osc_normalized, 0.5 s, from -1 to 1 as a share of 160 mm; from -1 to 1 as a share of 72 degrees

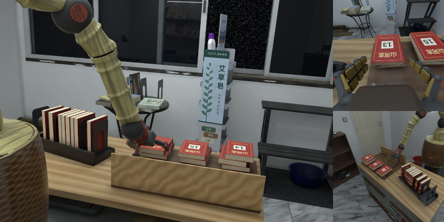R 600 -352 79, 82 -7 -57, -9 -100 0, 128. Base. Camera -595 -602 588, 95 15 -27, 17 -98 5

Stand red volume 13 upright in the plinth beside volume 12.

[0.120, 0.003, -0.116, -0.001, -0.002, -0.004, -0.93, 0.000, 0.000, 0.000]
